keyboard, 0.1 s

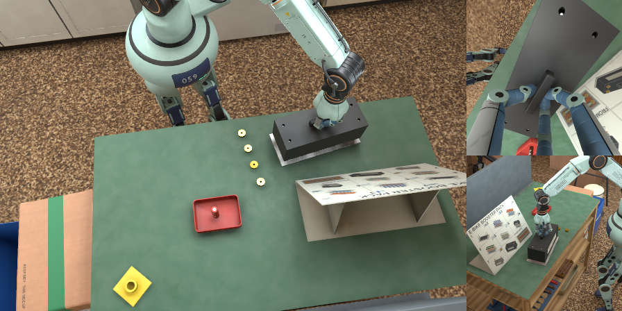R 241 963 516, 1 100 1, 28 1 -96, 7, tips 0 -22 146, 6 3 146, -4 4 145. Base. Camera 1097, -3 92 39, 100 3 0

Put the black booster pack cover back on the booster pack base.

> f1 s1 z15
